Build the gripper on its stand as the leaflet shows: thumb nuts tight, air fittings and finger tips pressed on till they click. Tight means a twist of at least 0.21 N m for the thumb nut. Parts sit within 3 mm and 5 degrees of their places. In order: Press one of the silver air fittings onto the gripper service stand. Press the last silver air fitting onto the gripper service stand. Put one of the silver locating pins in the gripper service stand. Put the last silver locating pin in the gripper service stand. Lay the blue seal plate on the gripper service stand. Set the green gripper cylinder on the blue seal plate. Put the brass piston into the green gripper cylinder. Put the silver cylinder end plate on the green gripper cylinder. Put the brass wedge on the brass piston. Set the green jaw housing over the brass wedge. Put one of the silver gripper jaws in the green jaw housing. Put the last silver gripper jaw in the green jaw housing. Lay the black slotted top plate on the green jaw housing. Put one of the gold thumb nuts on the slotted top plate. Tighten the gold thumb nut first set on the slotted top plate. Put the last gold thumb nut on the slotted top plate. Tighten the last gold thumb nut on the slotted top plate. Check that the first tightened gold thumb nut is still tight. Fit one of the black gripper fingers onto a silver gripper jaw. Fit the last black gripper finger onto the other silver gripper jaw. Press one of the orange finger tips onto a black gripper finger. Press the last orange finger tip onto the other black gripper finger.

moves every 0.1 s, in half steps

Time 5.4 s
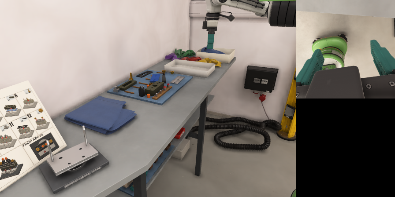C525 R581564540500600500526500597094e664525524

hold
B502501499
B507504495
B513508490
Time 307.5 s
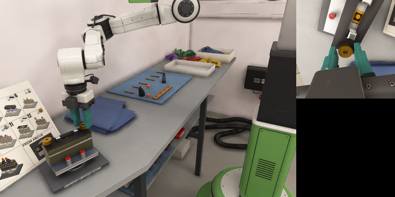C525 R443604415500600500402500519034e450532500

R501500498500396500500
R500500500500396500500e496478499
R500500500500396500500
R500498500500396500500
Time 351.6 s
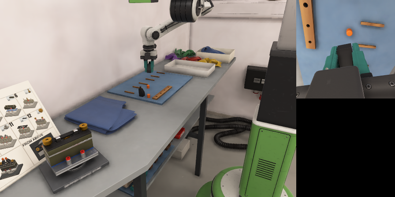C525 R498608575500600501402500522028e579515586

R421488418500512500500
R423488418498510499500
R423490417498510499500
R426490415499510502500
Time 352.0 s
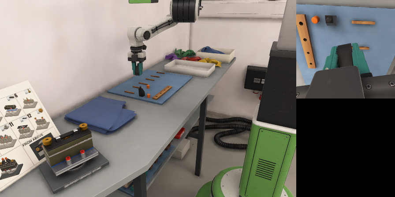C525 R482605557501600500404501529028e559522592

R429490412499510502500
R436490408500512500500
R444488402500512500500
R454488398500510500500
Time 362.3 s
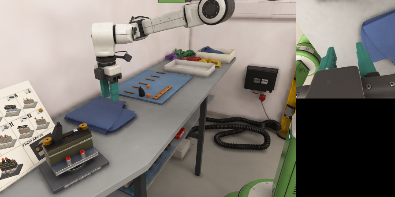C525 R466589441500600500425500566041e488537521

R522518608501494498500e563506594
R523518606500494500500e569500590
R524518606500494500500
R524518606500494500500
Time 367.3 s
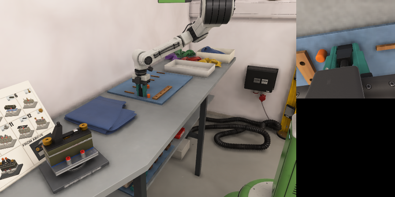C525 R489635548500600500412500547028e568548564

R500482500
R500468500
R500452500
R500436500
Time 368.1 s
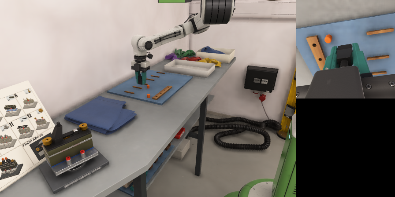C525 R489615548500600500412500547028e571538567

hold
hold
hold
hold
R498490493
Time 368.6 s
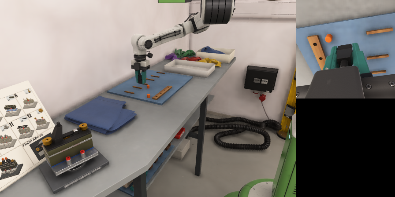C525 R489614548500600500412500547028e571537567

R495478482
R485468458500502500500e474486503
R475464433500504500500e458488503
R468464414500506500500
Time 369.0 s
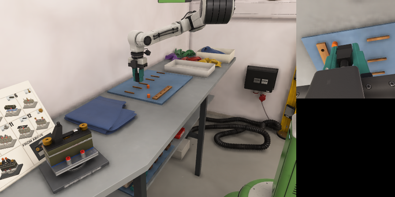C525 R485608537500600500413500549028e566535568

R465466403500508500500
R464468399500508500500
R464470399500506500500
R464470399500506500500
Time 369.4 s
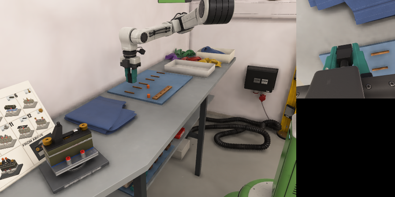C525 R477601516500600500415500553028e550537566

R462470398498506499500e407500474
R464470397498506499500e403496467
R464468399500508500500e403496461
R464468399500508500500e405498455
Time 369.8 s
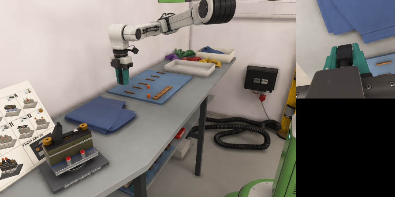C525 R469595494500600500418500558028e529536559

R462470398500506500500e406496449
R462470398499506502500e408494441
R464470399498506501500e414492437
R464472399498506499500e415488431
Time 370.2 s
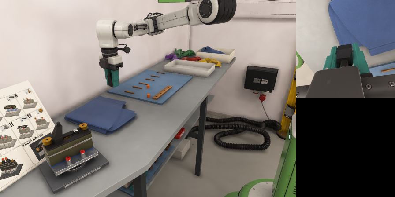C525 R461588472500600500421500562028e509535547

R462476398500508500500
R462480396499508502500
R462482396499506502500
R462484396500506500500
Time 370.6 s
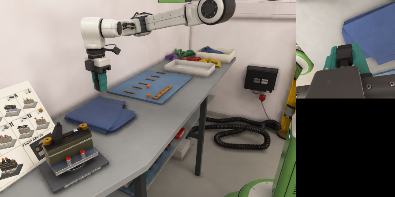C525 R452584450500600500425500566028e493533529

R462488396500508500500e443488407
R462492396498508501500e449488405
R462496396498506501500e456490403
R461500394499506502500e462494396
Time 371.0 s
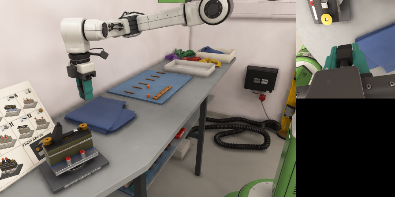C525 R444583428500600500428500570028e481531509

R462504396499508502500e470494398
R467518410499506502500e480502407
R474536430499504502500e491510429
R484556460
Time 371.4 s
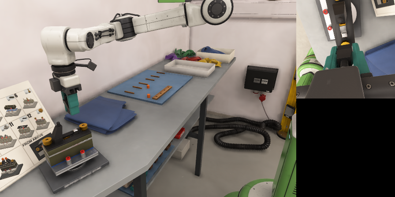C525 R438589410500600500431500572028e477531489

R493566488
R498556501
R501538502
R502518501
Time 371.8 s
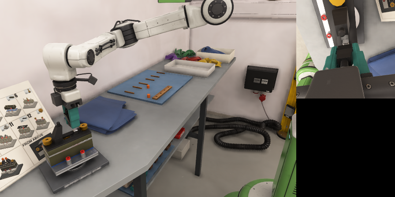C525 R437599410500600500431500572028e478537486

hold
R499498502
hold
hold
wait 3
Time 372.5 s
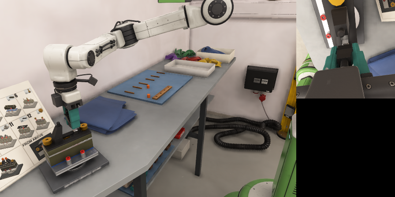C525 R437599410499600500431500572028e478538486

hold
R502504501500502500500
R502506501
R502508501501502498500
R500508500
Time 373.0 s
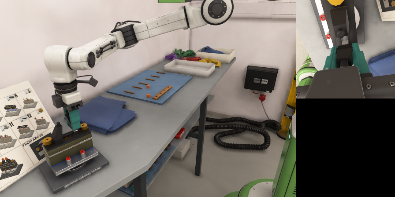C525 R438601410500600500432500573028e478539486

R500508500
R502508501
R502508501
R500510500
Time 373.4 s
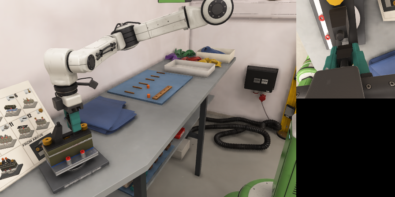C525 R438603410500600500432500573028e478540486

R500510500
R502508499
R500504500
R500500500
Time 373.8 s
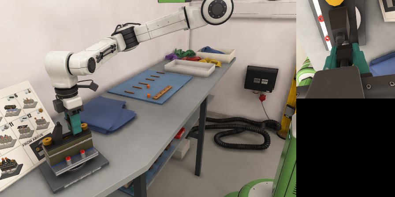C525 R438605410500600500432500573028e479541486

hold
hold
R500504500
R500510500e499498498
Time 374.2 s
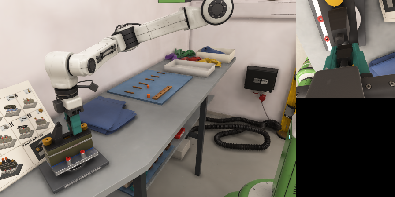C525 R438605410500600500432500573028e479541485

R500514500
R500512500
R502508501
hold
hold
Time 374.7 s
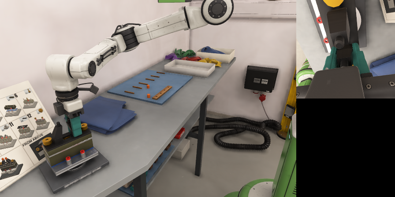C525 R438607410500600500432500573028e479541485

R502502501
R502500501501500498515
R502500501501500498508
hold
hold
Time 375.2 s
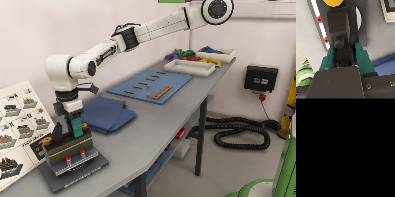C525 R438607410501600500432501573042e479541485

R500496500
R500486500
R500470500
R500442500
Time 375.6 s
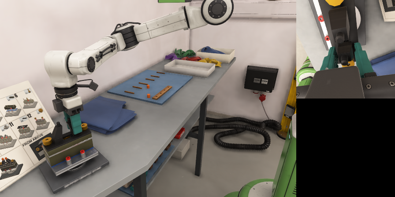C525 R438603410501600500432501573036e478540486

R502420501
R502414507e490452514
R507426519
R518446548
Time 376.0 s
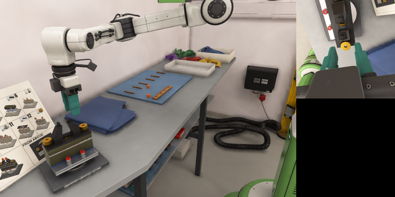C525 R439586413500600500432500573036e477531489

R530468581500502500503
R534488601e526504603
R537500606e533506605
R539508606e541512600
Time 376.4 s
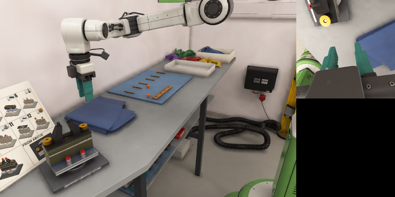C525 R446584434500600500433500574036e482532509

R539510606501500498503e548512598
R539512608501500498503e554512596
R539516608500500500503e561510594
R539518606500500500494
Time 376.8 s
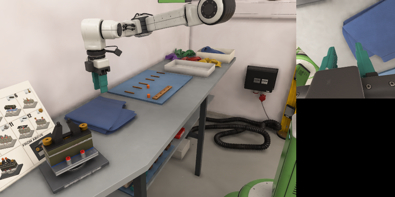C525 R454587457500600499433500574039e494534530

R540518604
R538518604
R537520606502500499505
R537520606e585504567
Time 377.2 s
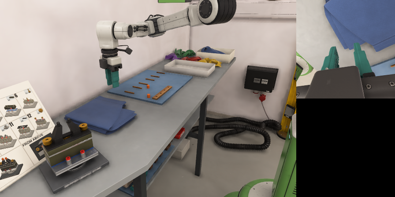C525 R463591479500600500433500574033e511537547

R538522604e589500562
R538520604e594500557
R538520604e596502549
R537520606500502500500e600500544
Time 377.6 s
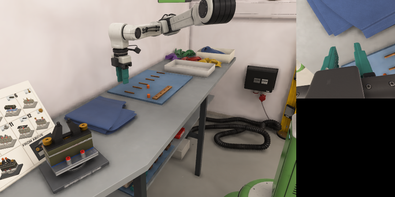C525 R471595501500600500433500574034e531538559

R537520606e599496538
R537520606
R538522604
R538520604
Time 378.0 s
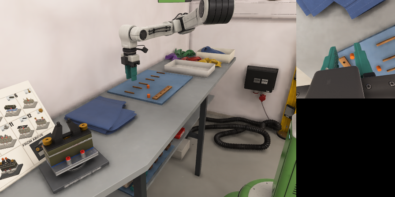C525 R479600524500600500433500575034e551537566

R537520606
R537520606e576490509
R537520606e569484507
R538520604
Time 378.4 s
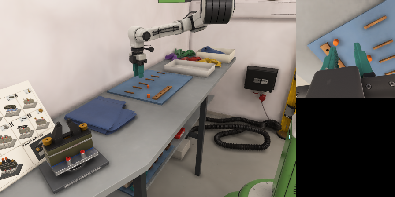C525 R487605547500600500433500575034e568535568

R538520604
R538520604
R536522603500502500500
R534528595e528498497
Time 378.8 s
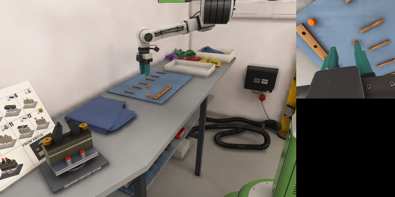C525 R495610569500600499434501575034e579535567

R528534580
R519532553
R510526525
R504514509
